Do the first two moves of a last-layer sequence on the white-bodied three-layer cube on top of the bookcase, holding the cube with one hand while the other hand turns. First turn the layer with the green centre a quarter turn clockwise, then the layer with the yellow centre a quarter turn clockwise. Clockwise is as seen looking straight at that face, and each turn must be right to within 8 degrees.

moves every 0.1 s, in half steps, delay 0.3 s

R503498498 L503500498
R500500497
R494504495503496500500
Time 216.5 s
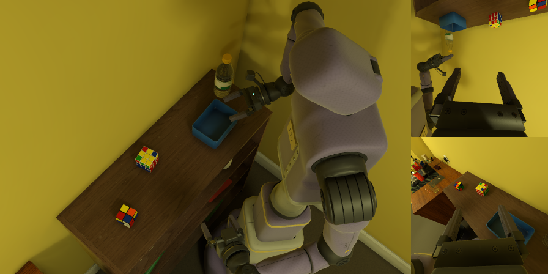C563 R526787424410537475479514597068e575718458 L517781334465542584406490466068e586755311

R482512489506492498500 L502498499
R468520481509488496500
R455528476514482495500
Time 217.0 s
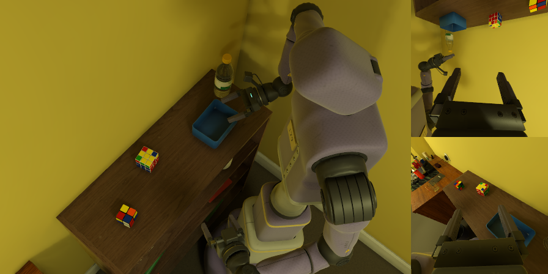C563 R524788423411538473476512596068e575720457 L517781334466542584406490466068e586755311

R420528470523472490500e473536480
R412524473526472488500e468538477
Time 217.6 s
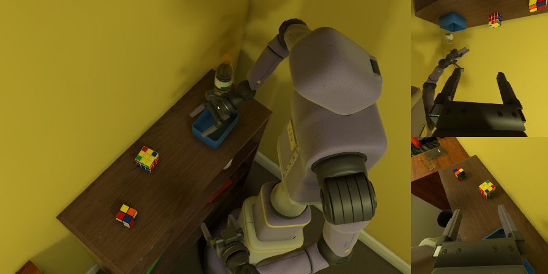C563 R501798415425553461451496587068e567731452 L517781334465542584406490466068e586755311

R428468481521474482500e433512468
R440460483518474481500e434504469
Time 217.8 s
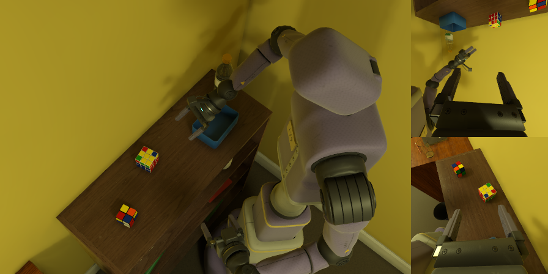C563 R493799412431559459444492582068e562734449 L517781334465542584406490466068e586755311

R454454485516476481500e437498470
R466452485512478483500e444494472
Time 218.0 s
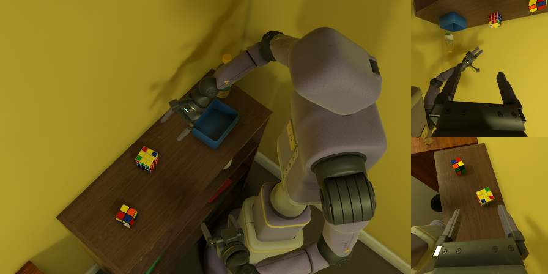C563 R483798411440567457434488575068e554736445 L517781334465542584406490466068e587755311

R476454485509480486500e452490476
R486460488507484490500e462490479
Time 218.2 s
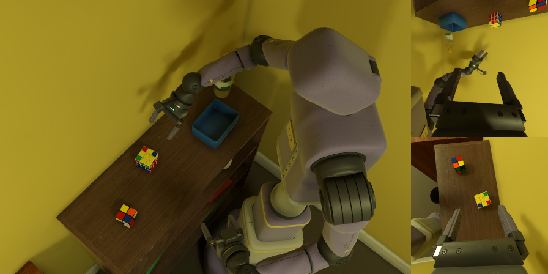C563 R475795409449575457427488567068e547737442 L517781334465542584406490466068e587755311

R491470492505488494500e472492483
R496482495502494496500
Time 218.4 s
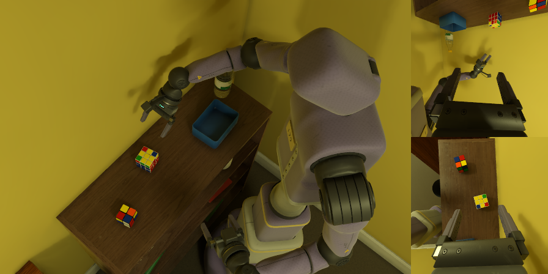C563 R469788407460581457419491558068e541736439 L517781334466542584406490466068e587755311

R500492497500498497500
R504496499
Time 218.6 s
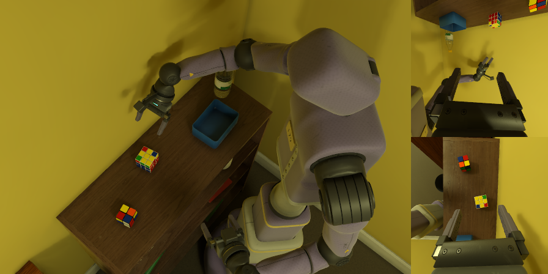C563 R467785406466584457416493553068e537735437 L517781334465542584406490466068e587755311

hold
hold
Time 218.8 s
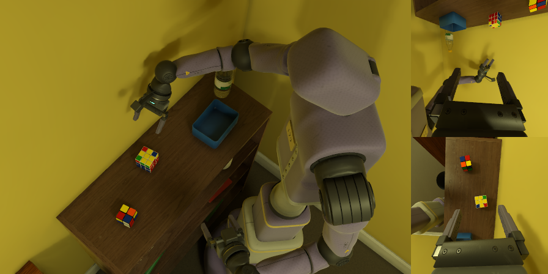C563 R466782405470585457413494549068e535734436 L517781334465542584406490466068e587755311

hold
hold
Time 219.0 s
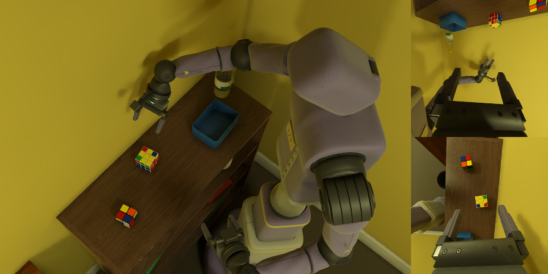C563 R466782405470585457413495549068e535734436 L517781334466542584406490466068e587755311

R505498496
hold
hold
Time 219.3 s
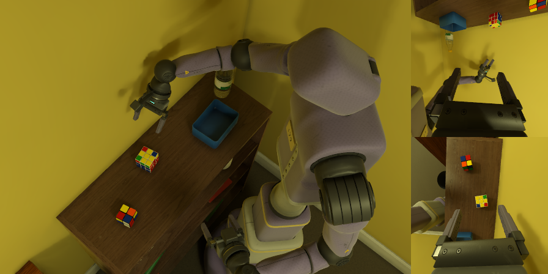C563 R466782405470585457413495549068e535734436 L517781334466542584406490466068e587755311

R504496499
hold
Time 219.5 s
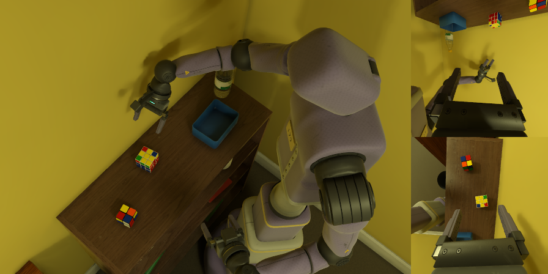C563 R466781405470585457413494549068e535734436 L517781334466542584406490466068e587755311

R503498498
R503502498 L503502498
R503508498e496506501 L503510498e498508491
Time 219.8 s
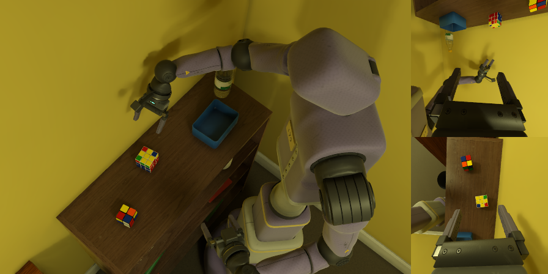C563 R466781405470585457413494549068e536734437 L517781334466542584406490466068e587755311

R504520499e495516504 L502520499e500520487
R503530500e495526504 L503532500e500532487
